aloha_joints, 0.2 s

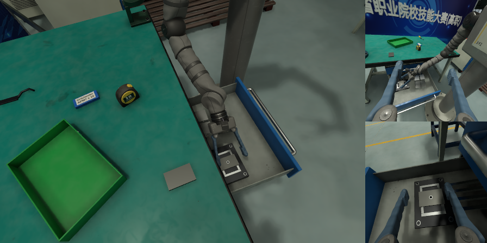R joints 7 17 -29 74 5 -28 -146, 586 -185 582, 76 16 -63, 20 -98 -1, 101. L joints 36 40 -18 105 -92 106 -87, 445 123 1096, -22 -93 -30, -97 23 0, 124. Camera 850 -355 1351, -52 0 -85, 13 99 -8
[0.635, 0.699, -0.316, 1.837, -1.611, 1.845, -1.525, 1.00, 0.116, 0.297, -0.508, 1.294, 0.079, -0.480, -2.543, 0.81]

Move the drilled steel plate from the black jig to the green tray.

[0.634, 0.699, -0.315, 1.836, -1.610, 1.845, -1.525, 1.00, 0.130, 0.288, -0.512, 1.246, 0.071, -0.461, -2.548, 0.81]
